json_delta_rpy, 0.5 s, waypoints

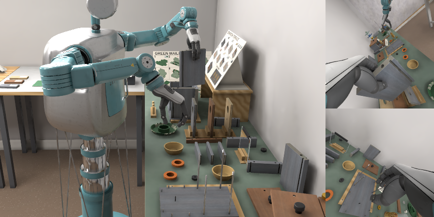R 461 -309 305, 0 -1 -100, 100 1 0, 35, tips 15 21 125, 22 72 125, 4 72 125. L 428 260 406, 5 1 -100, -52 85 -2, 13, tips 16 -34 124, 21 -62 125, 4 -61 126. Base. Camera 703 -1410 788, -23 90 -36, 97 25 2

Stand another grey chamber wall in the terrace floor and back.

{"right": {"position": {"x": 0.7, "y": -2.0, "z": -1.0}, "rotation": {"roll": 0.2, "pitch": 0.0, "yaw": 0.0}, "thumb": {"thumb_x": -0.1, "thumb_y": 0.1, "thumb_z": 0.0}, "index": {"index_x": 0.0, "index_y": 0.1, "index_z": 0.0}, "middle": {"middle_x": 0.0, "middle_y": 0.1, "middle_z": 0.0}}, "left": {"position": {"x": 0.8, "y": -2.2, "z": 2.0}, "rotation": {"roll": 0.2, "pitch": 0.3, "yaw": 0.0}, "grip": 0.00, "thumb": {"thumb_x": 1.7, "thumb_y": -18.6, "thumb_z": -6.9}, "index": {"index_x": -0.4, "index_y": 10.9, "index_z": -3.9}, "middle": {"middle_x": 0.3, "middle_y": 6.5, "middle_z": -2.5}}, "base": {"forward": -7.8, "left": 78.4, "turn_left": 5.5}}
